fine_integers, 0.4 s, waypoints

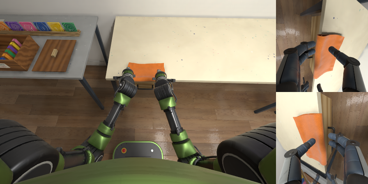R 549 -129 883, 50 -1 -86, -86 2 -50, 34, tips 0 -26 145, 12 25 147, -12 26 147. L 564 60 888, 50 2 -87, 86 4 50, 34, tips 0 26 145, 12 -25 146, -12 -25 147. Base. Head 0 63. Camera 92 0 1603, 45 0 -89, 0 -100 0
54916,-12868,88303,-19037,19511,-5264,3427,0,-2620,14544,1151,2475,14673,-1152,2558,14660,56412,6014,88800,18867,19745,5309,3430,0,2624,14507,1152,-2512,14645,-1152,-2519,14654,0,0,0,14,11004

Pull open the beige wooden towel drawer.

54866,-12854,88367,-19047,19520,-5247,3480,0,-2688,14524,1151,2462,14677,-1152,2578,14656,56348,6023,88848,18879,19758,5293,3462,0,2620,14511,1152,-2483,14647,-1151,-2483,14655,-6368,100,20,18,11003
